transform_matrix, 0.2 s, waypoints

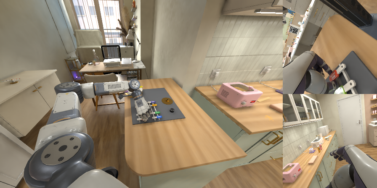R 406 -349 424, 73 41 -55, 62 -74 28, 96, tips 15 -12 123, 21 106 124, 4 106 125, -13 107 122, -28 104 102. L 438 327 26, 29 -23 -93, 62 79 0, 5, tips 15 -32 124, 15 -61 126, 6 -43 72, -10 -40 64, -21 -40 58. Base. Head 43 34. Camera 115 60 496, 61 56 -56, 68 -73 0
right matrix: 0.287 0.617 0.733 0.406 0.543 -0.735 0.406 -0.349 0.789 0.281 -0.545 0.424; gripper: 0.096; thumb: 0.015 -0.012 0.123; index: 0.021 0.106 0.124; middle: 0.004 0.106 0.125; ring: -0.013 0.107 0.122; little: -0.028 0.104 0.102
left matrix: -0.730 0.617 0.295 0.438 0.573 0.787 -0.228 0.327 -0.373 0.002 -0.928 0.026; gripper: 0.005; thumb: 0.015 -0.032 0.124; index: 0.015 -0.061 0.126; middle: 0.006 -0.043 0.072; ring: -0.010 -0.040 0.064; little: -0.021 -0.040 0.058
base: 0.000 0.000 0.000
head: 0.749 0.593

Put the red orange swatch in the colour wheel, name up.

left gripper: 0.000; thumb: 0.016 -0.040 0.122; index: 0.016 -0.053 0.124; middle: 0.006 -0.043 0.069; ring: -0.010 -0.040 0.061; little: -0.020 -0.039 0.056
head: 0.748 0.593
